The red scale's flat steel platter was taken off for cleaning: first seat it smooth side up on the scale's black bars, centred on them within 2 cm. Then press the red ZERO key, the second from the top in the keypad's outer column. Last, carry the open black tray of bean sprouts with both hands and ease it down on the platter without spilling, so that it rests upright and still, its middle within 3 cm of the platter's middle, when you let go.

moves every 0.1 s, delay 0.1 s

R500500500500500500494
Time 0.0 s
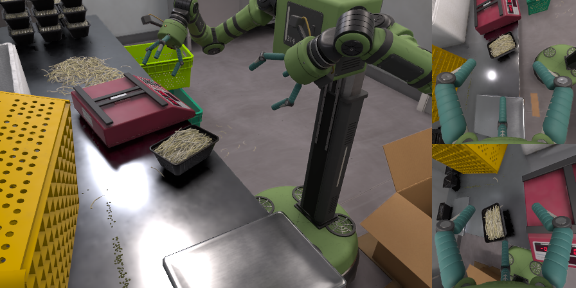C535 R453616521463562431416511554102e494628609 L529593443446567551567498574102e623585417

R499502505502499501500 L499502498501498501500
R497506514505498502483 L497506496502495503500
R493511528511497504500 L494512491503490505500
R489517542516496505483 L491518487504486507500
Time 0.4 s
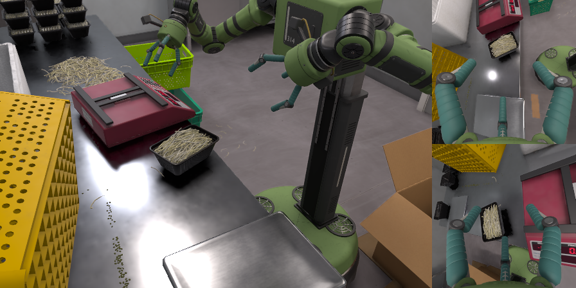C535 R452618525463564433415507553083e494626612 L528594442442565549563498577102e626584418

R486521553520494507500 L490523484505482509500
R485524559522493507484 L489526482506480510500
R484524561523493508500e515478539 L490527480506478511500
R484524562523493508484e517478535 L491528479506478511500
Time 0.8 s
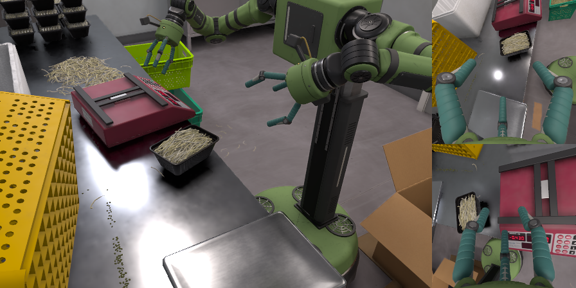C535 R448624540462574445412490547057e497621622 L525601437428557541549499587102e633581421

R484524561523493508500 L493529479506478511500
R484524562524493508484 L494530479506478511500
R484524562524493508500 L497531480506478511500
R483524562524493508485 L499532480506477511500
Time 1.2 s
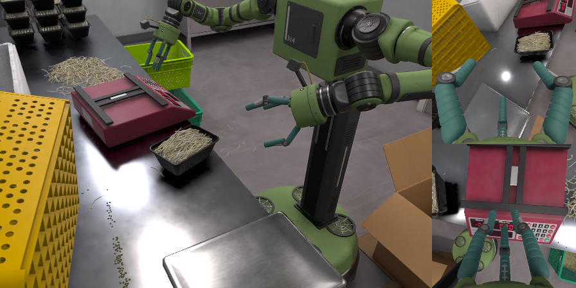C535 R442633563458583464411469533030e504612636 L522612430412543522523496597102e641575425

R485521555521494507500 L501529482505480510500
R488517545517495506500 L503524485504483508500
R491513535514497505500 L503519488503487506500
R492511530512497504500 L504517491503489505500
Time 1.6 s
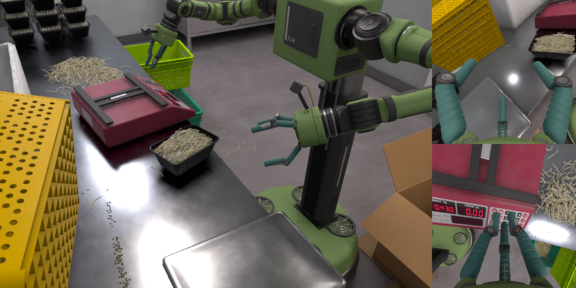C535 R437639579453586479412456519018e509609641 L523620424406532505503493600102e643579426

R492512532513497505490 L504520491503488505500
R489515540515496506500 L506524490505485507500
R488517545517495506493 L509529488506482509500
R489515541515496505500 L512531489507480510500
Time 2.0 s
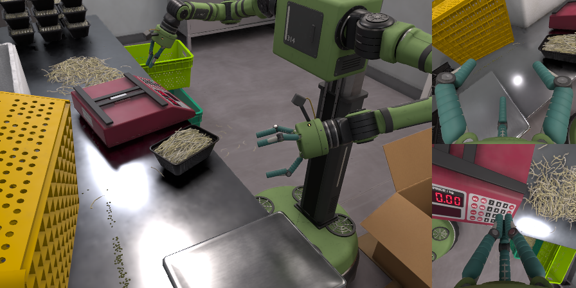C535 R434644591448585491414449507002e514610643 L525627421404525491488488598102e643584426

R492511530512497504500 L515531489506479511500
R496506516 L517530489506478511500
L520529489506478511500
L521527489506478511500
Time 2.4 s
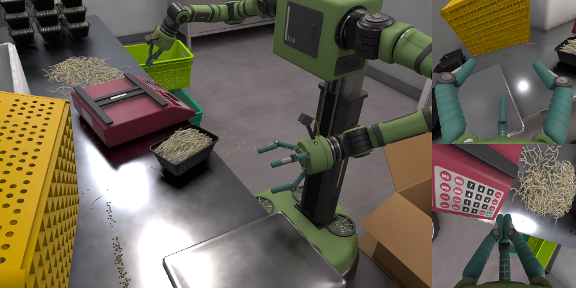C535 R432647599446584498416445500002e516610644 L530637418406515470467478592102e638586423

R500500500 L523526490506478511500
L524525491506477511500e472523491
L525524492506477511500
L527523492506477511500
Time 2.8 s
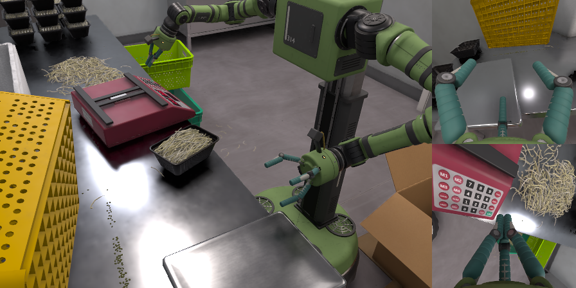C535 R432647599446584498416445500002e516610644 L537646415415506448449466579102e629593420

L527521492506478511500
L527519492506479510500
L525517494506481509500
L520513495504484507500
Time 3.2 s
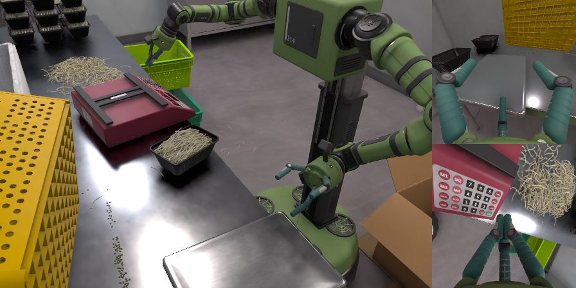C535 R432647599445584498416445500002e516610644 L546653412429501430437455563102e622601419

L514509497503489505500
L508505498501493503500
hold
hold
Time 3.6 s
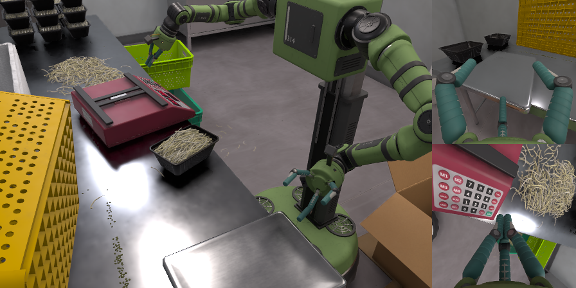C535 R432647599445584498416445500002e516610644 L550655412437500423433450555102e619605420

hold
L500509500501500499500
L501519500502500499500e499510503
L503534501503501498500
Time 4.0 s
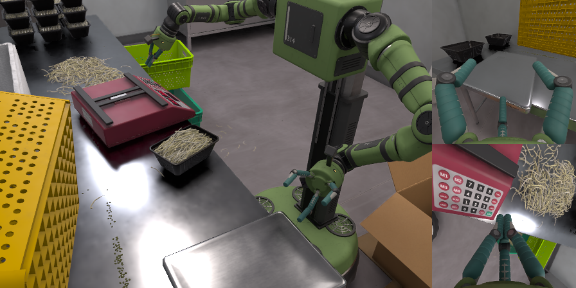C535 R432647599445584498416445500002e516610644 L550657412437501422433450554102e618606420

L504545501504501497500
L501553500505501496500
L495553497506500495500
L484538492506500495500
